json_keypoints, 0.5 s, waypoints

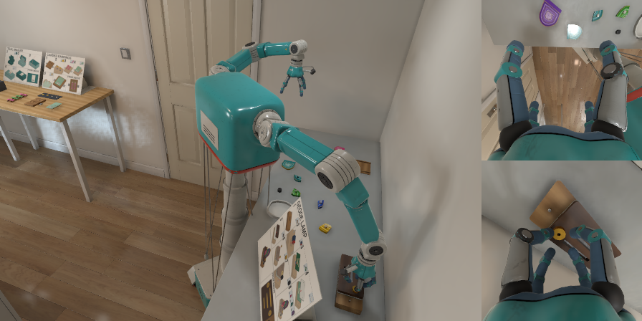R 137 -697 92, 0 0 -100, 74 68 0, 36, tips 0 -25 123, 25 0 123, 0 24 123, -24 0 123. L 423 175 438, 0 0 -100, 0 -100 0, 126, tips 0 73 123, 73 0 123, 0 -73 123, -73 0 123. Base. Camera -541 -1082 1058, 38 73 -57, 89 -45 2
{"right": {"points": [136.5, -697.2, 212.0, 116.2, -715.8, 92.0, 157.2, -678.2, 92.1], "thumb": [0.0, -24.8, 122.9], "index": [24.7, 0.0, 123.4], "middle": [0.0, 24.3, 123.2], "ring": [-24.2, 0.0, 123.2]}, "left": {"points": [423.0, 175.6, 558.5, 422.6, 102.4, 438.6, 423.0, 248.5, 438.4], "thumb": [0.0, 72.7, 123.1], "index": [72.8, 0.0, 123.1], "middle": [0.0, -72.8, 123.1], "ring": [-72.8, 0.0, 123.1]}, "base": [0.0, 0.0, 0.000]}

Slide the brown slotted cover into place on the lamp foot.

{"right": {"points": [137.0, -686.6, 210.7, 136.7, -714.5, 90.8, 138.7, -659.1, 90.7], "thumb": [0.0, -25.1, 123.4], "index": [24.8, 0.0, 122.8], "middle": [0.0, 24.4, 123.3], "ring": [-24.4, 0.0, 122.5]}, "left": {"points": [423.6, 175.1, 557.8, 423.8, 101.9, 437.9, 423.8, 248.0, 437.7]}, "base": [-0.1, -0.1, 0.001]}
